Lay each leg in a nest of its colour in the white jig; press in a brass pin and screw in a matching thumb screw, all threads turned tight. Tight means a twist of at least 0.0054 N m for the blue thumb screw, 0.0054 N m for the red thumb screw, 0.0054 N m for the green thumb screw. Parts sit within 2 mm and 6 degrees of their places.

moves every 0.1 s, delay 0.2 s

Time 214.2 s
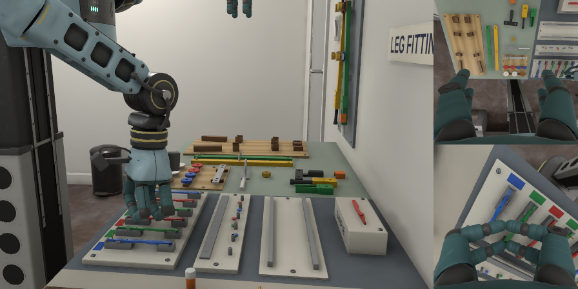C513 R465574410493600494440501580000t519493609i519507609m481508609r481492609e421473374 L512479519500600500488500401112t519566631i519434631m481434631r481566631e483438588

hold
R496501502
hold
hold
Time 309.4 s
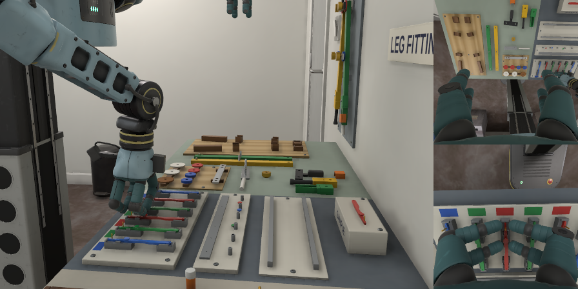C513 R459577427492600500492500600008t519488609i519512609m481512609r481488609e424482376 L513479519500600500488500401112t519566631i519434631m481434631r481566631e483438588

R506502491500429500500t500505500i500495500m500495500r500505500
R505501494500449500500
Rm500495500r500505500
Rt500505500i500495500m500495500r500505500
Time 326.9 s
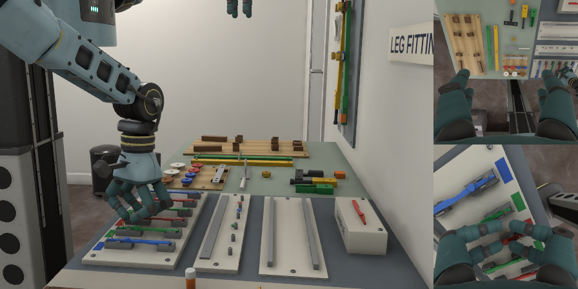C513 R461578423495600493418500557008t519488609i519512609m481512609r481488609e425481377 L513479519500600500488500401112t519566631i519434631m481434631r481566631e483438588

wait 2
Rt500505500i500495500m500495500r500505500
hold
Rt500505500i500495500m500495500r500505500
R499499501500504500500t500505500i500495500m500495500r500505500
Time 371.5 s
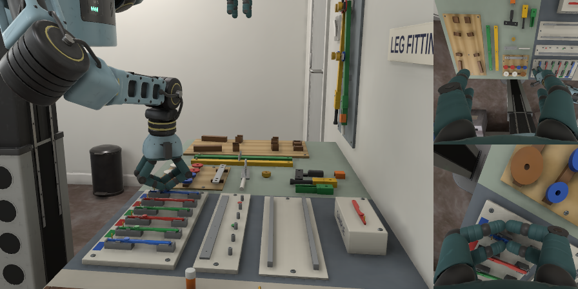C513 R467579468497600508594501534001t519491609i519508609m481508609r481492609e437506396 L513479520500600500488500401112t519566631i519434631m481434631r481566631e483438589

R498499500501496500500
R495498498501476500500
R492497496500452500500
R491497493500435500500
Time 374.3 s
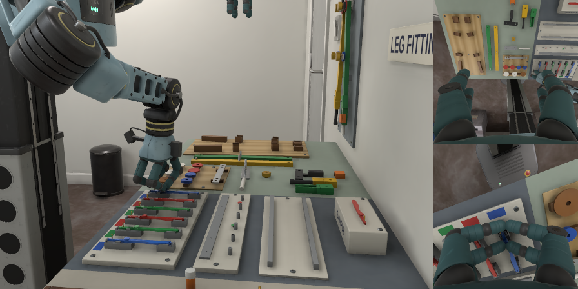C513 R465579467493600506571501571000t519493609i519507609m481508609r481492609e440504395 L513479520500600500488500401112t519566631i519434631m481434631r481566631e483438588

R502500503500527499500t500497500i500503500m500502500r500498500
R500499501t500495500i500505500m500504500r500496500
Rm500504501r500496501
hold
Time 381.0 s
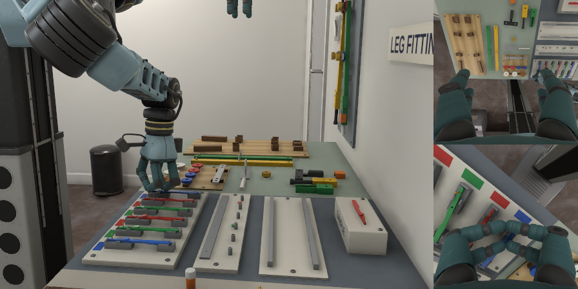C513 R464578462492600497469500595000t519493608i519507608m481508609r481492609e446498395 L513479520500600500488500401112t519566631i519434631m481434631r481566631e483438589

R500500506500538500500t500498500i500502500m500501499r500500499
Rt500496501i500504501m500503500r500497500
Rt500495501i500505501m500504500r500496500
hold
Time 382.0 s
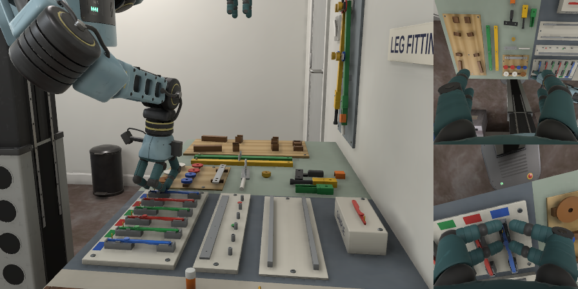C513 R464578465491600503534500594011t519486609i519513609m481513609r481487609e442502395 L513479520500600500488500401112t519566631i519434631m481434631r481566631e483438588

hold
R499499501
R499497501
hold
R499497500
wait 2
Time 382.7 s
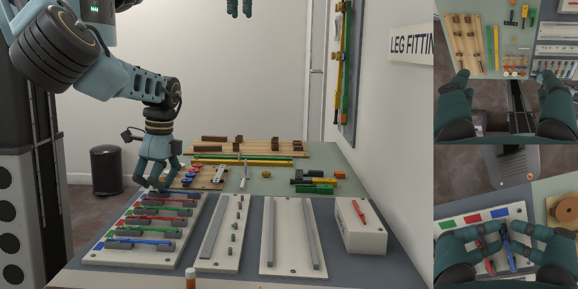C513 R464578465491600503534500594011t519486609i519514609m481514609r481486609e442502395 L513479520500600500488500401112t519566631i519434631m481434631r481566631e483438588

hold
R508494498500505500500t500498500i500502500m500502500r500498500
R519489496500511500500
R537489493500520500500
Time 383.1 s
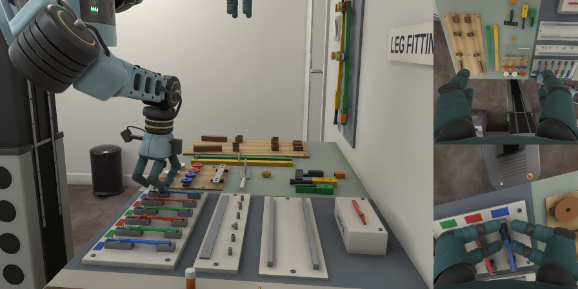C513 R465577465491600503535500594012t519486609i519514609m481514609r481486609e442501395 L513479520500600500488500401112t519566631i519434631m481434631r481566631e483438588

R551493490500528500500e513495505
R561497489500534500500
R566500488500536499500
R566503487500535499500
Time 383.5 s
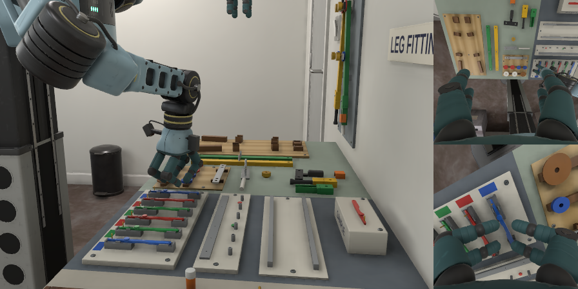C513 R480574462492600505561501580015t519484609i519516610m481516609r481484609e446500396 L513479520500600500488500401112t519566631i519434631m481434631r481566631e483438588

R563505487500533499500
R551510489500527499500
R537514492500521499500
R521512495
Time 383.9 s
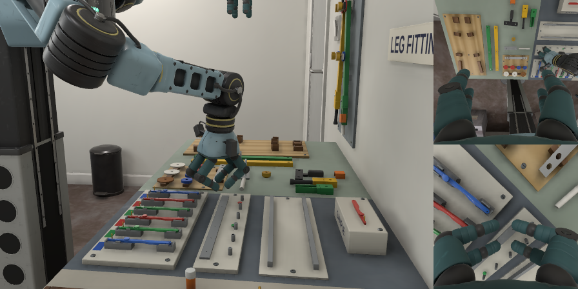C513 R502576458494600508586501551015t519484609i519516610m481516609r481484609e452501402 L513479520500600500488500401112t519566631i519434631m481434631r481566631e483438589

hold
hold
hold
hold
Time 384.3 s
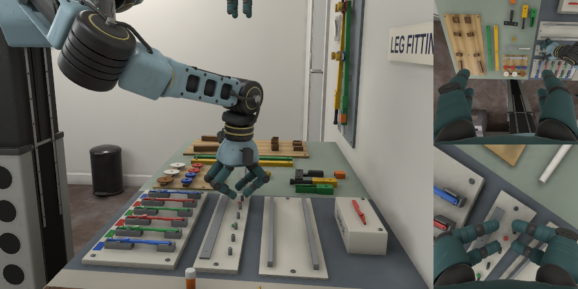C513 R507579457496600508591501541015t519484609i519516610m481516609r481484609e453502405 L513479520500600500488500401112t519566631i519434631m481434631r481566631e482438589

hold
R499502500500501500500
R499505500
R499507500
R499507500t500505500i500495500m500495500r500505500
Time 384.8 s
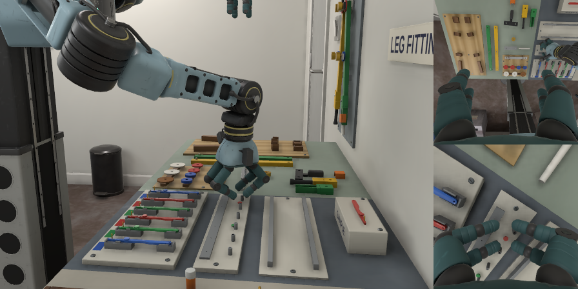C513 R507580457496600508591500541015t519484609i519516610m481516609r481484609e453503405 L513479520500600500488500401112t519566631i519434631m481434631r481566631e483438589

hold
Rt500505500i500495500m500495500r500505500
R499500500t500505500i500495500m500495500r500505500
Rt500505500i500495500m500495500r500505500
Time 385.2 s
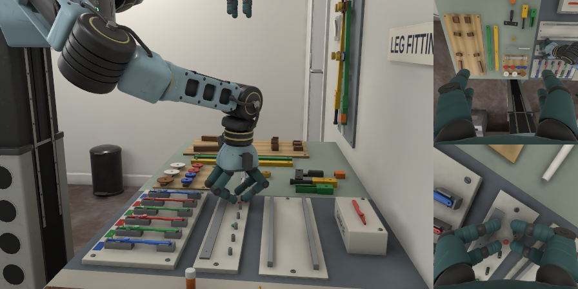C513 R507582457496600508591500541006t519489609i519512610m481511609r481488609e453503406 L513479520500600500488500401112t519566631i519434631m481434631r481566631e483438589

Rt500505500i500495500m500495500r500505500
Rt500504500i500495500m500495500r500505500
Rt500501498i500498498m500498498r500502498
Rt500500498
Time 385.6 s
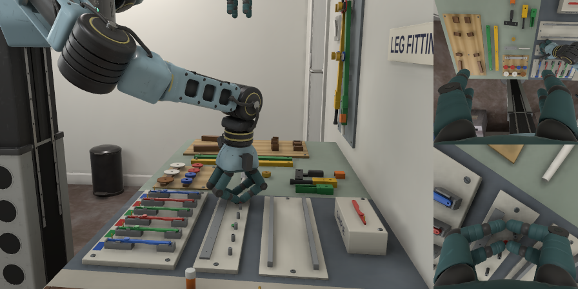C513 R507582457496600508591500541000t519494610i519507610m481508610r481492609e453503406 L513479520500600500488500401112t519566631i519434631m481434631r481566631e483438589

hold
hold
hold
hold
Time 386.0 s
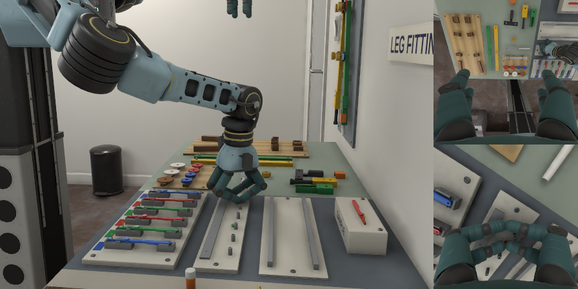C513 R507582457496600508591500541000t519493608i519507609m481508609r481492609e453503406 L513479520500600500488500401112t519566631i519434631m481434631r481566631e483438589

R499498500
R498495500
R496488500499496499500
R490482499500489499500
R477481498500473500500
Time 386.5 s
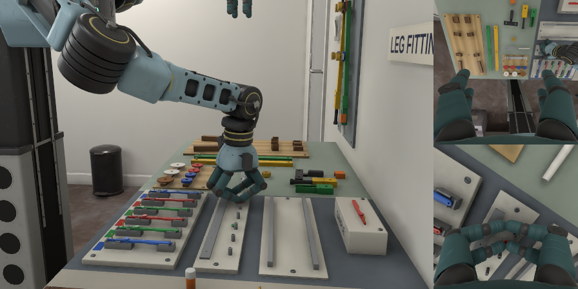C513 R507581457496600508591500541000t519493608i519507609m481508609r481492609e453503405 L513479520500600500488500401112t519566631i519434631m481434631r481566631e483438589

R464483496500457501500e492486479
R455488494500446501500e490485477
R452492492500441501500e489485478
R452495491500439501500e488487480
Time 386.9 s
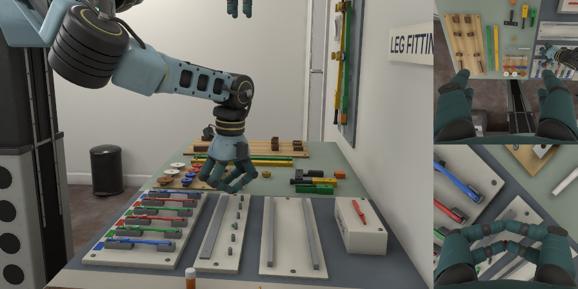C513 R499575456494600506573500569000t519493608i519507609m481508609r481492609e450499398 L513479520500600500488500401112t519566631i519434631m481434631r481566631e483438589

R454496490500439501500e489487482
R456497490500439501500
R458499490499439501500
R459500490499439501500
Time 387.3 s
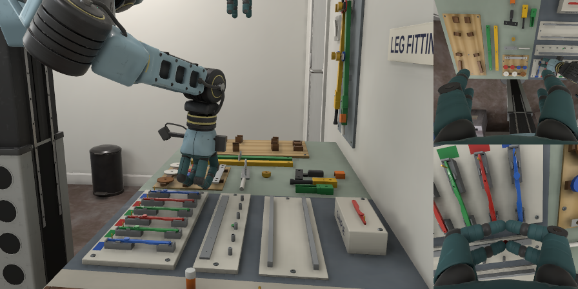C513 R484573452492600501511500599000t519493608i519507609m481508609r481492609e446494391 L513479520500600500488500401112t519566631i519434631m481434631r481566631e483438589

R461502491499440501500
R466504492500445501500
R472506494500452501500
R481505497500468501500
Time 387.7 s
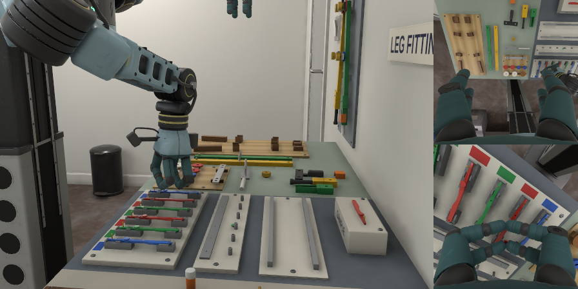C513 R470574449493600495443501582000t519493608i519507609m481508609r481492609e442491387 L513479520500600500488500401112t519566631i519434631m481434631r481566631e483438589

R490503499
hold
hold
hold
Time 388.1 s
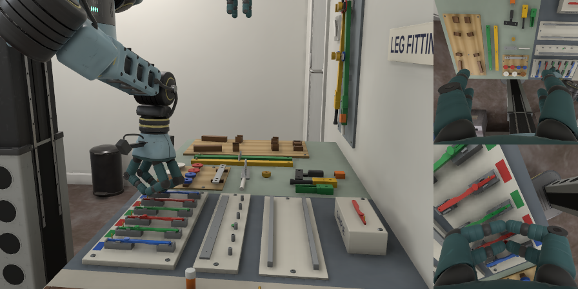C513 R465575447495600493418500557000t519493608i519507609m481508609r481492609e441490386 L512479519500600500488500401112t519566631i519434631m481434631r481566631e483438588

R499502500
R499504500
R499506500
R499506500
R499505500
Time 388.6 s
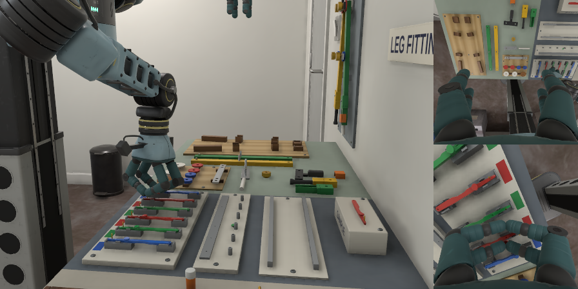C513 R464576447495600493418500557000t519493608i519507609m481508609r481492609e441491387 L513479519500600500488500401112t519566631i519434631m481434631r481566631e483438588

R498504501500504499500
R496502503500524499500
R494500506500548500500e494506500
R493500509500565500500e492508500
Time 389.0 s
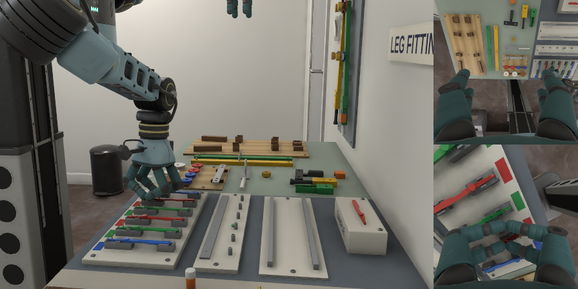C513 R464578447495600493420500559000t519493608i519507609m481508609r481492609e441492387 L513479519500600500488500401112t519566631i519434631m481434631r481566631e483438588

R494500511500572500500e490509501
R497500512500574500500e489510501
R499499512500575500500
R502500512500575500500
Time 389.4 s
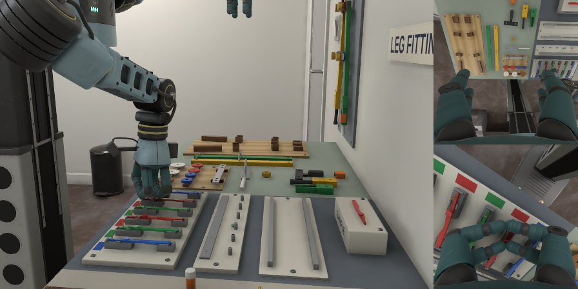C513 R462578450491600498480500598000t519493608i519507609m481508609r481492609e438495387 L513479519500600500488500401112t519566631i519434631m481434631r481566631e483438588

R504500511500575499500
R506500510500575499500
R508499508500571499500
R505499505501550500500t500499500i500501499m500500499r500500499
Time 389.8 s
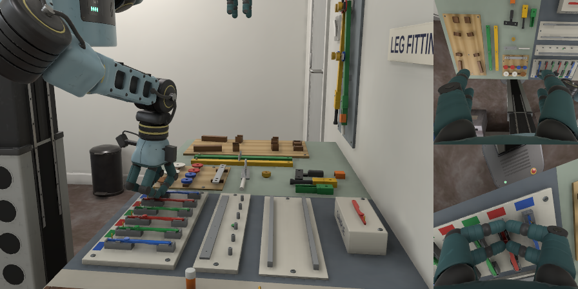C513 R464578455494600505571501571000t519493608i519507609m481508609r481492609e433499388 L513479520500600500488500401112t519566631i519434631m481434631r481566631e483438589

R503500502501527500500t500497500i500503500m500502500r500498500
Rt500495500i500505500m500504500r500496500
Rt500496501i500504501r500496501
hold
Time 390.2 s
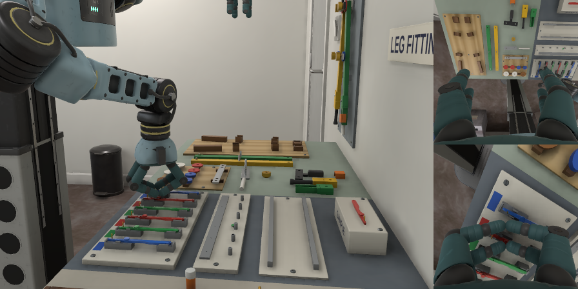C513 R465578456496600508594501534001t519491608i519508608m481508609r481491608e431501388 L513479520500600500488500401112t519566631i519434631m481434631r481566631e483438588

R498499500500496499500
R495498499500475499500
R492497496500452500500e511490497
R491497493499435500500e515488497
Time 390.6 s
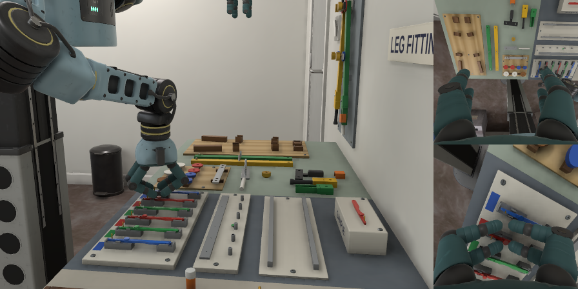C513 R465578456497600508593500536007t519488609i519511609m481512609r481488609e431501388 L513479519500600500488500401112t519566631i519434631m481434631r481566631e483438588

R492498491499428500500e515487497
R494499490500426500500
R496499489500425501500
R499500488500425501500
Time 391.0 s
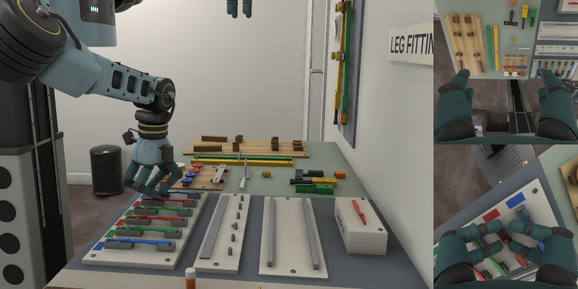C513 R463577453492600503535500594007t519488609i519512609m481512609r481488609e435496387 L513479519500600500488500401112t519566631i519434631m481434631r481566631e483438588

R501501488499425500500
R504502489499425500500
R505502491500429500500
R504501494500450500500
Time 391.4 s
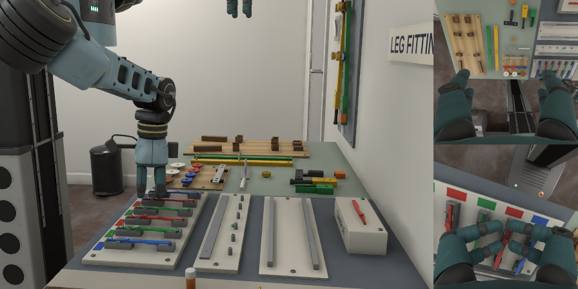C513 R463578449492600497460500592007t519488609i519512609m481512609r481488609e439493387 L513479519500600500488500401112t519566631i519434631m481434631r481566631e483438589

R502500497500473500500
hold
hold
hold
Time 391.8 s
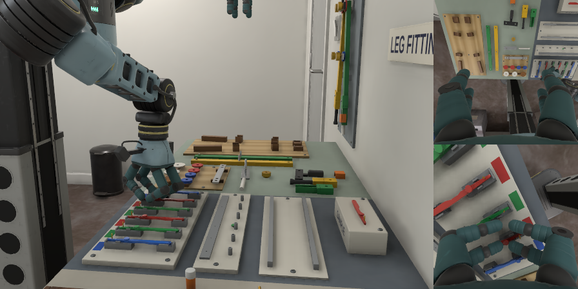C513 R464578447495600493418500558007t519488609i519512609m481512609r481488609e441492387 L513479519500600500488500401112t519566631i519434631m481434631r481566631e483438589

hold
Rt500505500i500495500m500495500r500505500
hold
Rt500505500i500495500r500505500
R499500501500504500500t500504500i500495500m500495500r500505500
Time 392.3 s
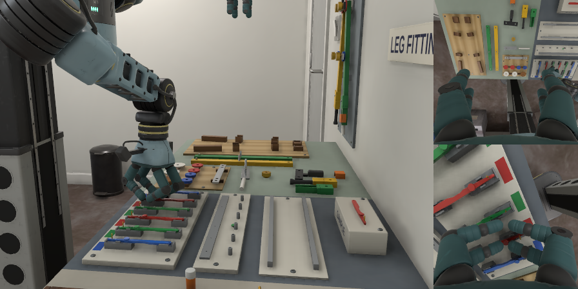C513 R464578447495600493418500557001t519492609i519509609m481509609r481491609e441492387 L513479520500600500488500401112t519566631i519434631m481434631r481566631e483438589

R496500503500525500500t500501498i500498498m500498498r500502498e500502501
R494500506500548500500t500501498m500498498r500502498
R493501509500565500500
R494500511500572500500
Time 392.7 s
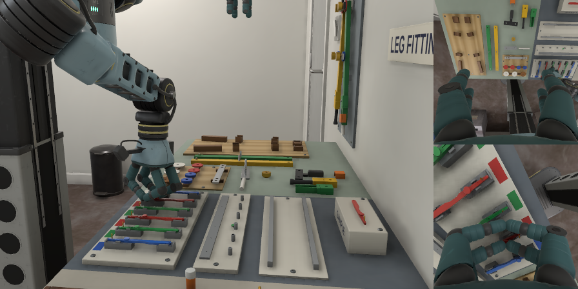C513 R463578448494600494433500575000t519493609i519507609m481508609r481492609e440492387 L512479519500600500488500401112t519566631i519434631m481434631r481566631e483438588

R496500512500574500500
R499500513500575500500
R502500512500575500500
R505500511500575500500e490510503
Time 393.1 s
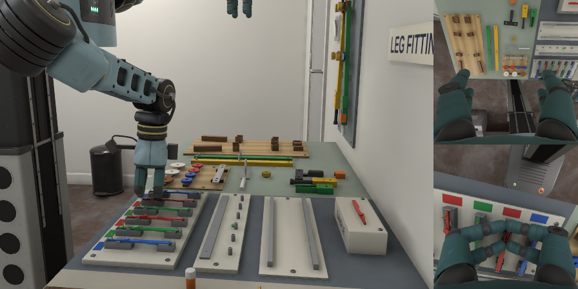C513 R462578452492600501513500599000t519493608i519507608m481508609r481492609e436496387 L513479519500600500488500401112t519566631i519434631m481434631r481566631e483438588

R507500509500575500500e490509503
R507500508500571500500e490509503
R505500505501550500500t500499500i500500499m500499499r500501499
R502500503501527499500t500497501i500503501m500502500r500498500
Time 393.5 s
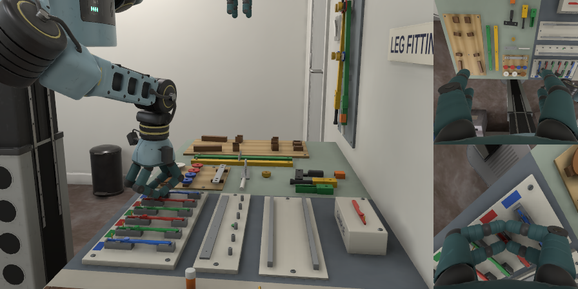C513 R465578456495600507589501547000t519493608i519507608m481508609r481492609e432500388 L513479520500600500488500401112t519566631i519434631m481434631r481566631e483438588

Rt500495501i500505501m500504500r500496500
hold
Rt500497500
R499499500500496500500
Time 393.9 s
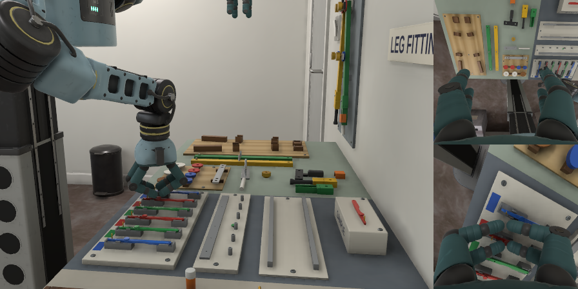C513 R465578456497600508594500533005t519489609i519511609m481511609r481489609e431501388 L513479519500600500488500401112t519566631i519434631m481434631r481566631e483438589

R496498498499475500500
R493497496499452500500
R491497493500435500500
R492498491500428500500
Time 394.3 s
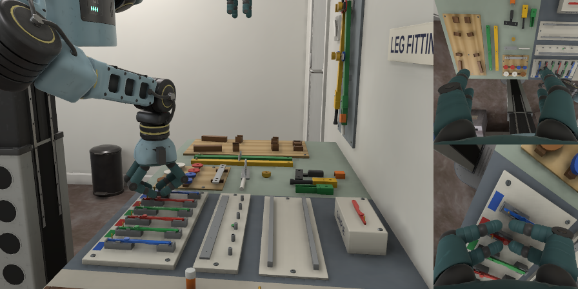C513 R464578455496600507584500554008t519488609i519512609m481512609r481488609e432500388 L513479519500600500488500401112t519566631i519434631m481434631r481566631e483438588

R494499489500426500500
R496499489500425501500
R499500488499425501500e516488499
R502501488499425500500
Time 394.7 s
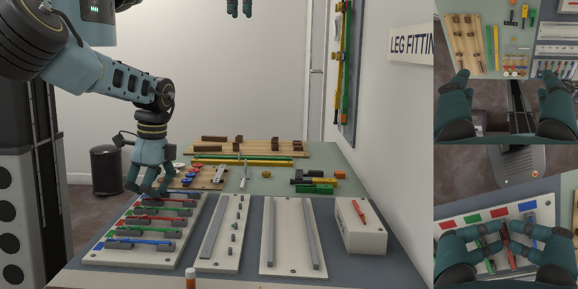C513 R462578452492600502514500599008t519488609i519512609m481512609r481488609e435496387 L513479519500600500488500401112t519566631i519434631m481434631r481566631e483438588

R504502489499425500500
R505502490500429500500t500505500i500495500m500495500r500505500
R504501494500450501500
R502500497500473500500t500505500i500495500m500495500r500505500
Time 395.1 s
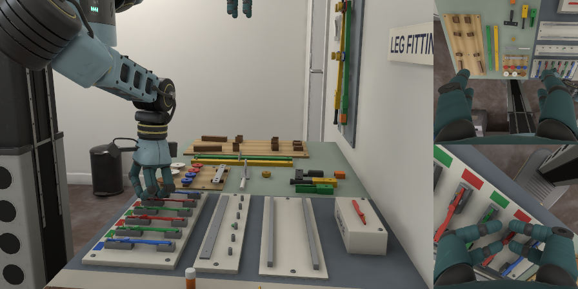C513 R464578448494600494433500574006t519489609i519511609m481511609r481489609e440492387 L513479520500600500488500401112t519566631i519434631m481434631r481566631e483438588

Rt500505500i500495500m500495500r500505500
Rt500501499i500498499m500498499r500502499
Ri500498498m500498498r500502498
R499501501499505500500t500500498
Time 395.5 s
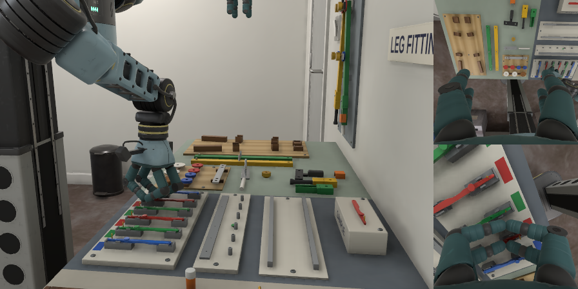C513 R464578447495600493418500557000t519493609i519507610m481508610r481492610e441491387 L512479520500600500488500401112t519566631i519434631m481434631r481566631e483438588

R496500503500525500500
R494500506500548500500
R493500509500565500500
R494500511500572500500e491510502
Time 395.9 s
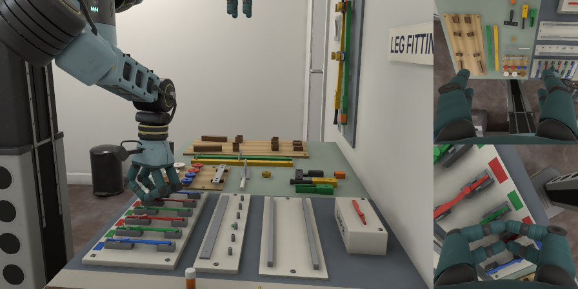C513 R464578448494600494433500575000t519493608i519506609m481508609r481492609e440493387 L513479520500600500488500401112t519566631i519434631m481434631r481566631e483438588

R497500512500574500500e491509502
R499500512500575500500e490510502
R502500512500575500500e489511502
R504500511500575500500e488511502
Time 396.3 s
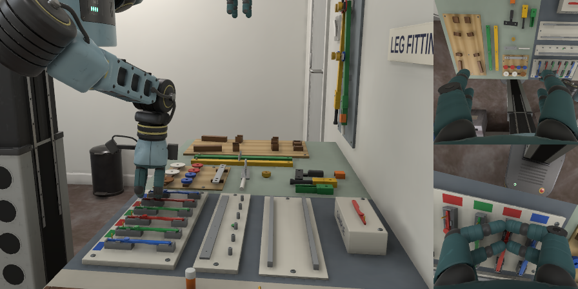C513 R462578452491600501513500599000t519493608i519506609m481508609r481492609e436496387 L512479520500600500488500401112t519566631i519434631m481434631r481566631e483438589

R507500510501575500500e488511502
R508500508501571499500i500499499e488510503
R505500505500550499500t500499500i500501499m500499499r500501499
R502500503500527500500t500497501i500504500m500502500r500498500
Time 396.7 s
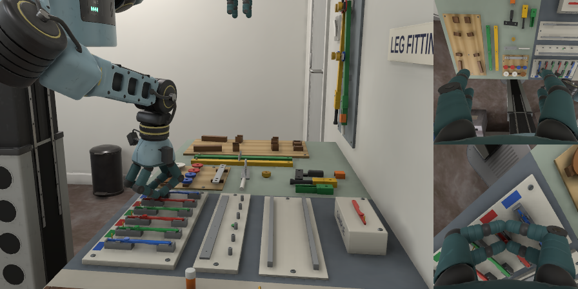C513 R465578455495600507584500554000t519493608i519506609m481508609r481492609e432500388 L513479520500600500488500401112t519566631i519434631m481434631r481566631e483438588

R500500501t500495501i500505501m500504500r500496500
hold
hold
R499499500500496499500
